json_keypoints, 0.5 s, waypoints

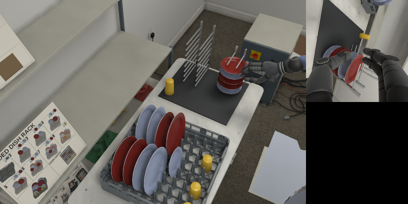R 843 -325 979, 60 58 -55, 32 46 83, 32, tips 0 -28 177, 15 26 178, -15 27 178. Base. Camera -47 712 2219, 59 -30 -75, -47 -88 -1
{"arm": {"points": [771.0, -394.4, 1044.8, 834.8, -336.7, 957.1, 851.4, -312.9, 1000.3], "thumb": [0.0, -28.0, 176.5], "index": [15.2, 26.5, 177.8], "middle": [-15.2, 26.5, 178.0]}, "base": [0.0, 0.0, 0.000]}

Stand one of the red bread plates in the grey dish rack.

{"arm": {"points": [778.7, -448.8, 1019.5, 865.1, -405.8, 943.7, 885.3, -395.7, 989.8], "thumb": [0.0, -27.4, 176.6], "index": [15.2, 27.3, 178.0], "middle": [-15.2, 26.6, 177.9]}, "base": [0.0, 0.0, -0.001]}
